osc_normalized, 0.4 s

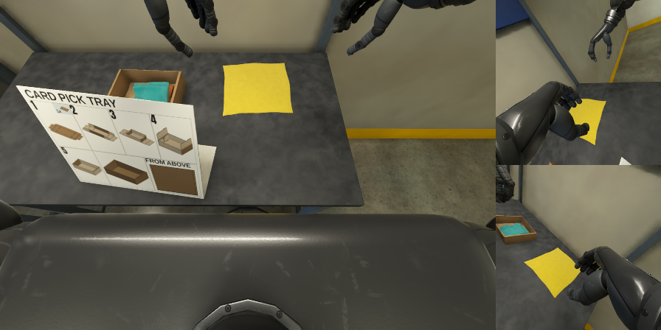R 457 -209 331, 9 30 -95, 88 42 22, 44, tips 15 18 125, 21 76 126, 4 77 125, -13 77 122, -27 79 109. L 402 91 362, 4 -31 -95, -65 71 -26, 44, tips 15 -18 124, 21 -76 126, 4 -76 125, -13 -77 121, -27 -79 110. Base. Head 0 66. Camera 59 -1 574, 39 0 -92, 0 -100 0

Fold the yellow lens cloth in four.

[0.212, 0.164, -0.377, -0.091, 0.033, -0.182, 0.01, 0.000, 0.000, 0.000, 0.000, 0.000, 0.000, 0.000, 0.000, 0.000, 0.000, 0.000, 0.000, 0.000, 0.000, 0.000, 0.004, 0.000, -0.002, 0.000, 0.000, 0.000, 0.09, 0.000, 0.000, 0.000, 0.000, 0.000, 0.000, 0.000, 0.000, 0.000, 0.000, 0.000, 0.000, 0.000, 0.000, 0.000, 0.000, 0.000, 0.000, 0.000, 0.000]
